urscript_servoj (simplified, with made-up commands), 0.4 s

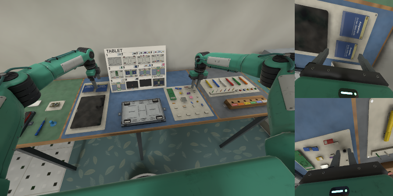R joints 95 42 -120 60 -70 79 16, 688 -446 30, -17 0 -99, -6 -100 1, 24. L joints 88 22 -99 44 96 -82 -68, 797 258 65, -1 0 -100, 100 -1 -1, 98. Torso joints 591. Base. Camera 133 -12 573, 67 -10 -74, -14 -99 0
right: servoj([1.6643, 0.7372, -2.1012, 1.0396, -1.2166, 1.3755, 0.2742])
right: rq_move(198)
left: servoj([1.5359, 0.3765, -1.7336, 0.7713, 1.6757, -1.4320, -1.1899])
left: rq_move(28)
set_torso([0.591])
set_base([0.000, 0.000, 0.0000])

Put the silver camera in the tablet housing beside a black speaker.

right: servoj([1.6447, 0.7392, -2.0956, 1.0296, -1.2123, 1.3617, 0.2623])
left: servoj([1.5356, 0.3755, -1.7335, 0.7696, 1.6759, -1.4325, -1.1907])
set_base([0.000, 0.000, 0.0002])
